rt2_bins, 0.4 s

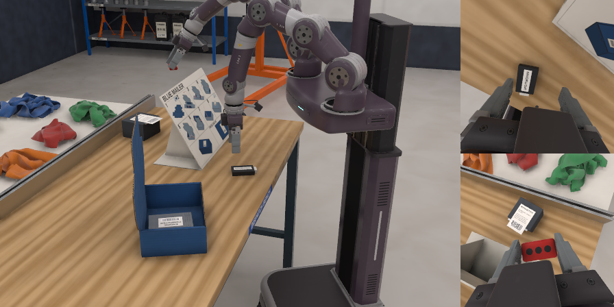R 516 -542 283, 56 2 -83, 4 -100 0, 61. L 343 -68 101, 0 0 -100, -8 -100 0, 84. Base. Camera 672 1589 821, -17 -90 -41, -98 19 -1

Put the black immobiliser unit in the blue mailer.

0 127 129 129 128 128 128 117 127 129 128 128 128 128 28 109 157 125
